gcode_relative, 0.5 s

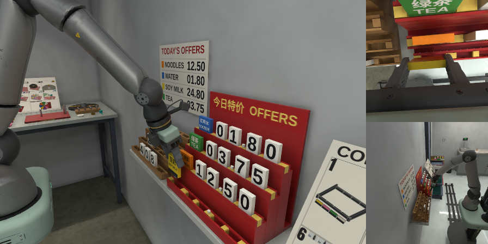R 481 -145 109, 34 1 -94, 1 -100 0, 57. Base. Camera 184 -683 408, 50 82 -28, 85 -52 0

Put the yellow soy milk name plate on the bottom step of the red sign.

G91 G1 X0.6 Y-10.4 Z-15.9 A0.0 B0.0 C0.0 S47.9
